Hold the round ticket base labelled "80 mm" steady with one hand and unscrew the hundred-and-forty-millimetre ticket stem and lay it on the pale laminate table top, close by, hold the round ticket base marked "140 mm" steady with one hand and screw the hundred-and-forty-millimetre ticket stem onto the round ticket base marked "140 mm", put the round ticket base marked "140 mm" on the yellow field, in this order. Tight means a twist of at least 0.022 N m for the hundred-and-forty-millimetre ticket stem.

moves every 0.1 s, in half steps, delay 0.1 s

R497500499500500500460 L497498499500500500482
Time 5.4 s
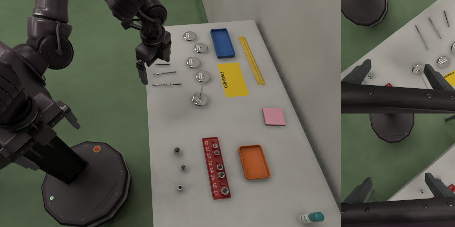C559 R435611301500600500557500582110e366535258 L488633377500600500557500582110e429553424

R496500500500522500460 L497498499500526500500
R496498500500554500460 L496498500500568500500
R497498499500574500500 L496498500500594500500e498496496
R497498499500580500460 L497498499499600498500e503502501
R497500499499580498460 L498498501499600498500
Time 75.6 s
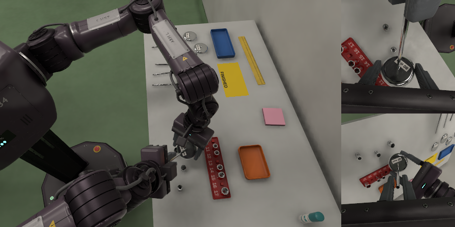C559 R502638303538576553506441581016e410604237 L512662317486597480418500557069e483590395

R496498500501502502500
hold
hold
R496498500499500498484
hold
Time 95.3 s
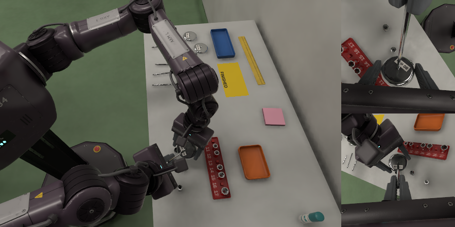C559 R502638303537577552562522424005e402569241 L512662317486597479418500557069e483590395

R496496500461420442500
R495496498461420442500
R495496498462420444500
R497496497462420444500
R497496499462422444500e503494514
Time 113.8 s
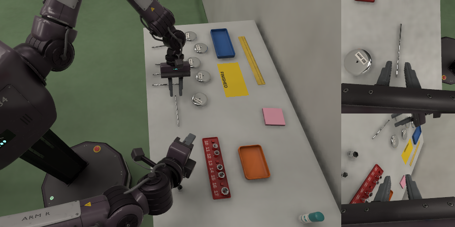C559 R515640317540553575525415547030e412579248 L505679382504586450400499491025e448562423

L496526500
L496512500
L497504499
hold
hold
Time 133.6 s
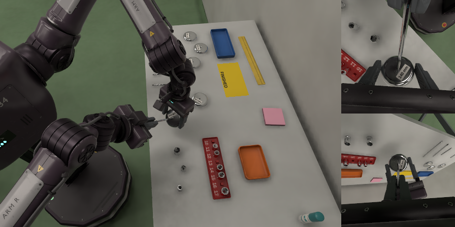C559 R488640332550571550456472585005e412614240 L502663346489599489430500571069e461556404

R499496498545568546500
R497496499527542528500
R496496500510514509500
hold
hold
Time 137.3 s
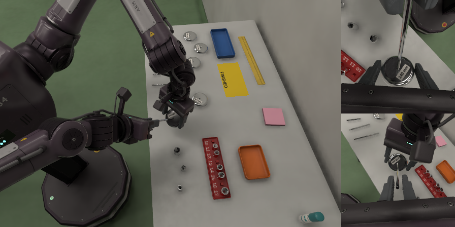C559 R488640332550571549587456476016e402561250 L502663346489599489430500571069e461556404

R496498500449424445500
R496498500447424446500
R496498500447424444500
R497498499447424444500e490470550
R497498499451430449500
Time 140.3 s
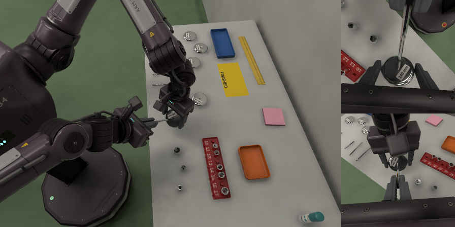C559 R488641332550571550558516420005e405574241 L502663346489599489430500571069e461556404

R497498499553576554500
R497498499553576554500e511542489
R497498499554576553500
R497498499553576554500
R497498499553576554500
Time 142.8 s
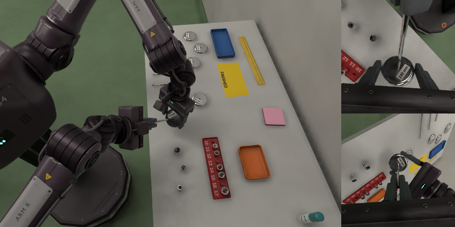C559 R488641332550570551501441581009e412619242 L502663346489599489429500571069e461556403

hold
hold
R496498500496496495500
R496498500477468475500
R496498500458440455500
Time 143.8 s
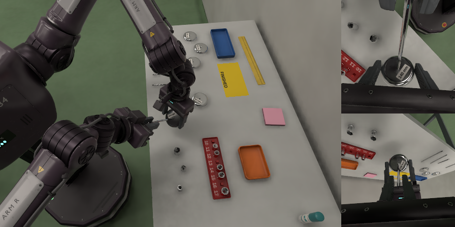C559 R488641333550570550421514560016e411606238 L502663346489599489430500571069e461556404

R496498500447424446500
R497498499447424446500
R497498499447424444500
R496498500449424443500e493452499
R496498500449424443500
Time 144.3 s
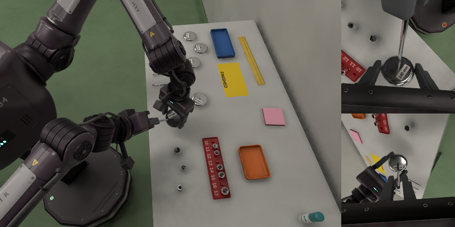C559 R488641333550570550429567477016e409594237 L502663346489599489430500571069e461556404

R496498500447424444500
R497498499447424444500
R497498499447426446500
R497498499447426446500
R496498500447424444500e489450515
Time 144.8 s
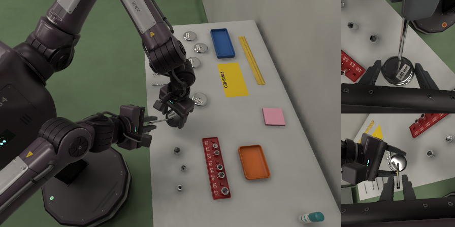C559 R488641332550571550506555416016e407582239 L502663346489599489430500571069e461556404

R496498500447424444500
R496496500447424446500
R496498500447424446500
R497498499449424443500
R497498499449424443500e490458528
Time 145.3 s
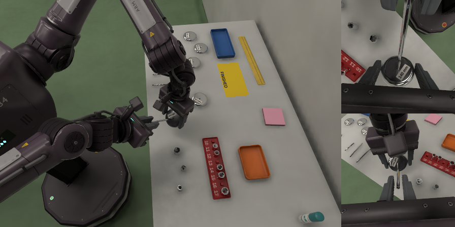C559 R488641332550571550577489438016e404569244 L502663347489599489430500571069e461556404

R497498499447424444500
R496498500447426446500
R496498500447424446500
R496498500447424444500
R497498499447424444500
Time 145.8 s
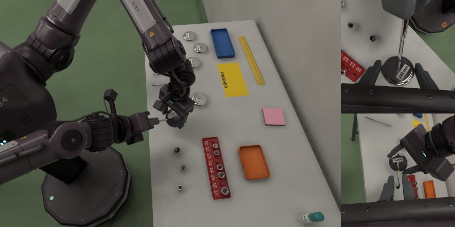C559 R488641332551570550573434519016e400558253 L502663347489599489430500571069e461556404

R497498499447424446500e491468547
R497498499447426446500
R496498502451430449500
R496498502470456469500
R497498499491484489500
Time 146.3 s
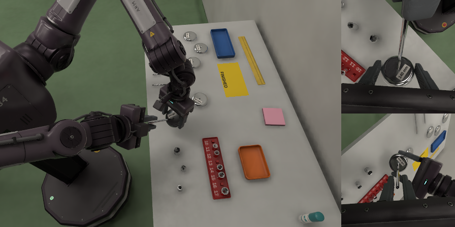C559 R488641333550571550510438578016e397550264 L502663347489599489430500571069e461556404

hold
hold
R496498500500502500484
hold
hold
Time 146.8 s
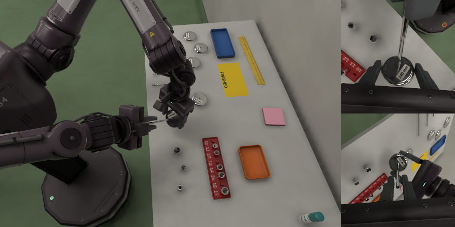C559 R488641332550570550509438578016e397550264 L502663346489599489430500571069e461556404

hold
hold
hold
R497498499503506503500
R497498499523532523500
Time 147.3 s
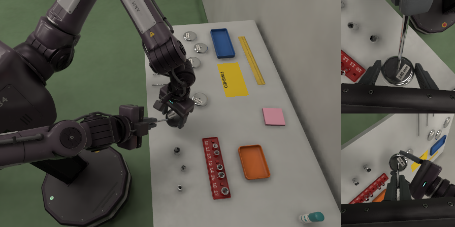C559 R488641332550570550511437577005e397550263 L502663346489599489430500571069e461556404

R497498499544560543500
R497498499552574552500
R497498499553576556500
R497498499553574556500e515536463
R496500500553574554500
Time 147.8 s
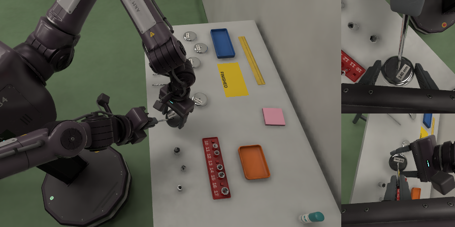C559 R488641332550571550576437514005e401558252 L502663346489599489429500571069e461556403

R496498500553576554500
R496498500554576553500
R497498499555576555500
R497498499555574555500
R498498501553574554500e513542479
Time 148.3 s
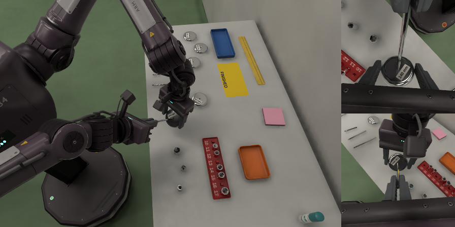C559 R488641332550571550575494434005e404570243 L502663346489599489429500571069e461556403

R498498501553576554500
R496498502553576554500
R497498499554576553500
R497498499553576554500
R497498499553576554500e512544493
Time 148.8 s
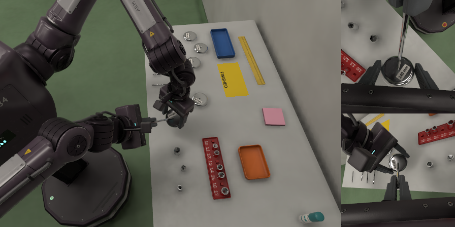C559 R488641332550571550501558418005e407583238 L502663346489599489430500571069e461556404

R497498499553576554500
R497498499553576554500
R497498499553576554500
R497498499553576554500
R497498499553576556500e508540503
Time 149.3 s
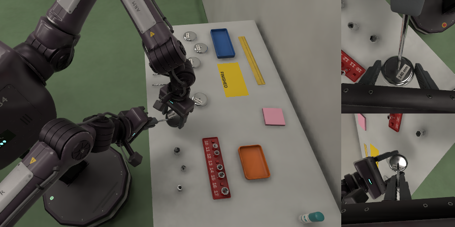C559 R488641332550570550426565483005e410596237 L502663346489599489429500571069e461556404

R496498502553574556500
R496498502553574554500
R496498500553576554500
R497498499553576554500
R497498499553574554500
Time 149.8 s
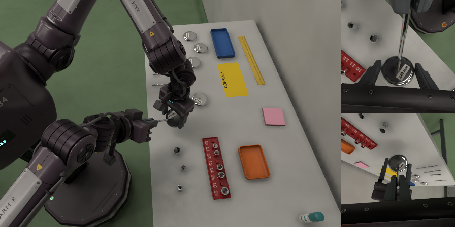C559 R488641333550571550424509564005e411608238 L502663346489599489430500571069e461556404

R497498499554576553500
R497498499554576553500e503536514
R497498499553576554500
R497498499549570551500
R498500501530544531500
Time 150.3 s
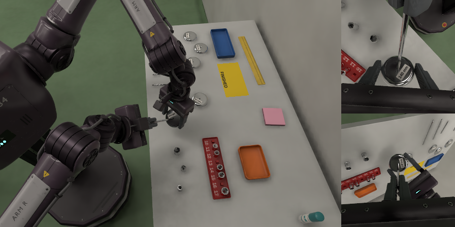C559 R488641333550570550493445583005e412619242 L502663346489599489429500571069e461556404

R497498499511516511500
R497498499
hold
R497498499499500498511
hold
hold
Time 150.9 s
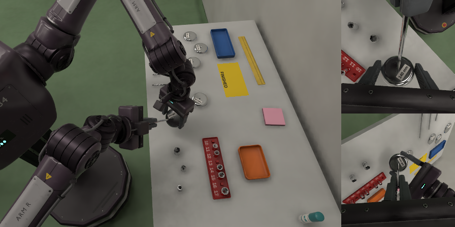C559 R488641333550570551501441581006e412620243 L502663346489599489429500571069e461556404

hold
R496498500496496495500
R496498500477468477500
R496498500458438455500
R496498500447426446500
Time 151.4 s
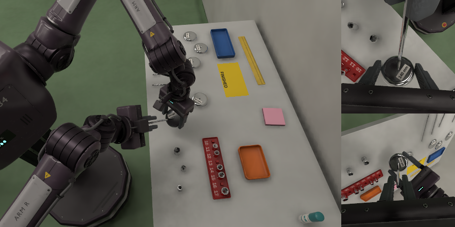C559 R488641332550570550472458586016e412617241 L502663347489599489430500571069e461556404

R496498500447424444500e497458486
R497498499447424444500
R497498499447426446500
R496498502447426446500
R496498500447424444500e494452492
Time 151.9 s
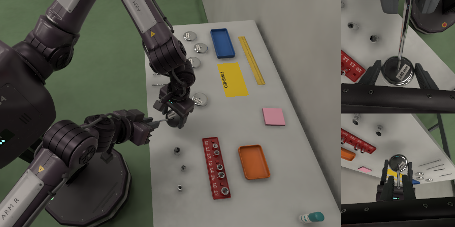C559 R488641333550571550415528546016e411605238 L502663346489599489430500571069e461556403

R496498500447424444500
R497496499447424446500
R497496499447424446500
R497498499449424443500
R496498500449424443500
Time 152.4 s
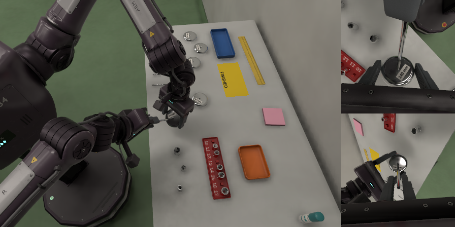C559 R488641333550570550441570460016e409592237 L502663347489599489430500571069e461556404

R496498500447424444500e492450508
R496498500447424444500
R496498500447424446500
R497498499447426446500
R497498499449426443500
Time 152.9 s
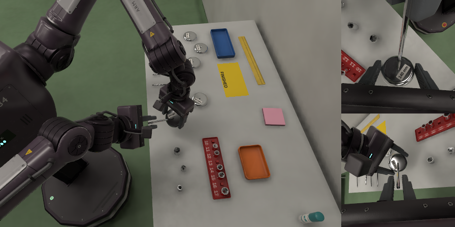C559 R488641333550571550524544413016e407579239 L502663347489599489430500571069e461556404

R496498500449424443500e491454519
R496498500447424444500
R497498499447424444500
R497498499447424446500
R497498499447424446500
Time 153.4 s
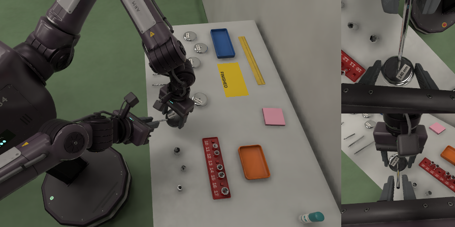C559 R488641333550570550584475451016e403567245 L502663347489599489430500571069e461556404

R496498500447424444500
R496498500447426444500e488460539
R496498500447426446500
R497498499447424446500
R497498499447424446500
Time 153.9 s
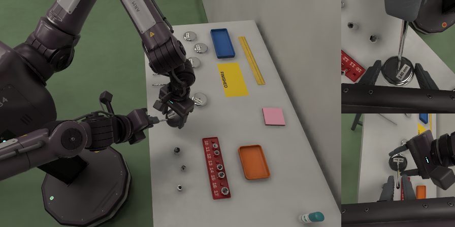C559 R488641333550571550562430536016e400556255 L502663347489599489430500571069e461556404

R497498499447424444500
R497498499453430448500e491474547
R496498500470456469500
R496498500489486489500
hold
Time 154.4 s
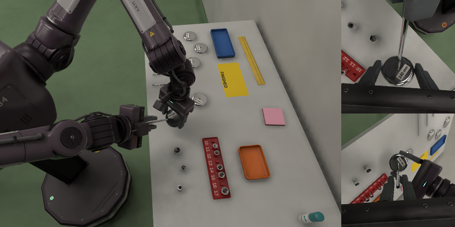C559 R488641333550571550509438578016e397550264 L502663347489599489430500571069e461556404

hold
R497498499500500500484
hold
hold
hold
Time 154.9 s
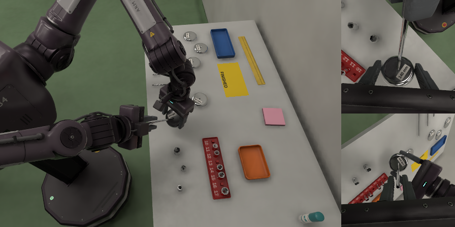C559 R488641332550571550509438578006e397550264 L502663346489599489430500571069e461556404

hold
hold
R496498500506506504500
R496498502523532523500
R496498502542560543500
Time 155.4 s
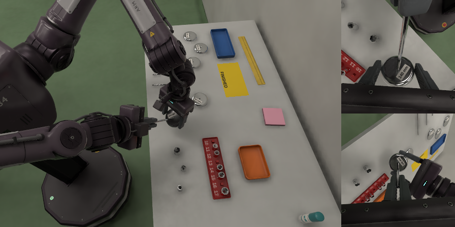C559 R488641333550571550522434571005e398551262 L502663347489599489430500571069e461556404

R497500499552574552500
R497500499555576555500
R497498499555574555500
R496498500553574554500
R496498502553576554500
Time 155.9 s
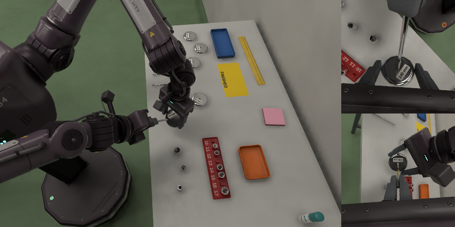C559 R488641332550571550583444496005e402561250 L502663346489599489430500571069e461556403

R496498502554576553500e516542470
R497498499554574553500
R497498499555574555500
R497498499555576555500
R498498501553576554500
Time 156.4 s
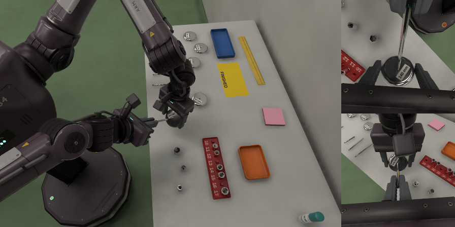C559 R488641332550571550564509423005e405573242 L502663346489599489429500571069e461556403

R498498501553574554500e514544486
R498498501554576553500
R497500499553576554500
R497498499553576554500
R497498499553576554500
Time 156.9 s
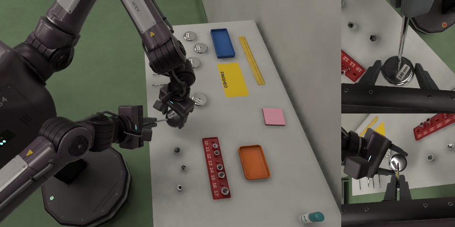C559 R488641333550571550483565426005e408586238 L502663346489599489429500571069e461556403

R497498499553576554500e509546496
R497500499553576554500
R497500499553576554500
R497500499553576554500
R497498499553576556500e506544504
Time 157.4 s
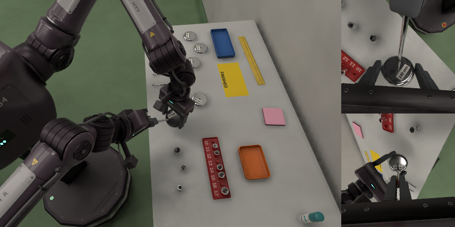C559 R488641333550570550419558500005e410599237 L502663346489599489429500571069e461556403

R498498501553576556500
R498498501553576554500
R496498500553576554500
R496498500554574553500e505536511
R497498499554576553500
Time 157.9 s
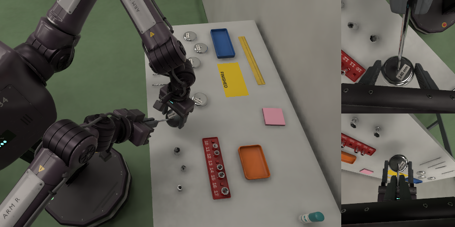C559 R488641333550570550433495574005e412610239 L502663346489599489429500571069e461557404

R498498501553576554500
R498498501553576554500
R498500501551570550500
R497500499532544530500
R497498499
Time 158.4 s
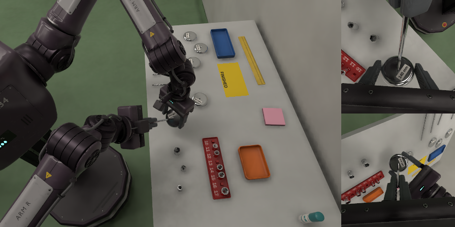C559 R488641333550570551500442581005e412620243 L502663347489599489430500571069e461557404

hold
hold
R498498501500500500511
hold
hold
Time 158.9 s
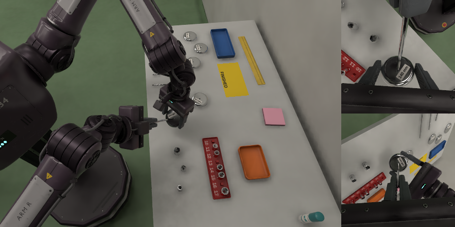C559 R488641333550570551501441581005e413620243 L502663347489599489429500571069e461557404

hold
hold
R496498500
R496498500496496495500
R496498500477468475500
R496498500458440455500
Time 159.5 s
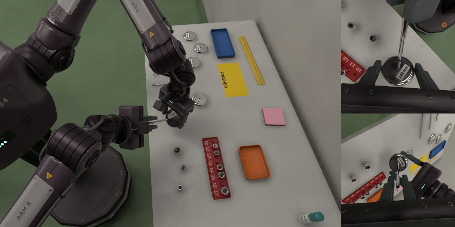C559 R488641333550570550495444583016e413619242 L502663346489599489430500571069e460557404

R497498497450428447500e495462483
R497498499447424446500
R497498499447424444500
R497500499447424444500
R496498500447424444500
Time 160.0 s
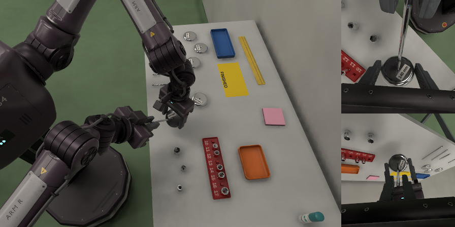C559 R488641333550570550425507566016e411608238 L502663346489599489430500571069e461556404

R496496500447424444500e494450492
R496496500447424444500
R496498500447426446500
R497498499447426446500
R497498499447424444500
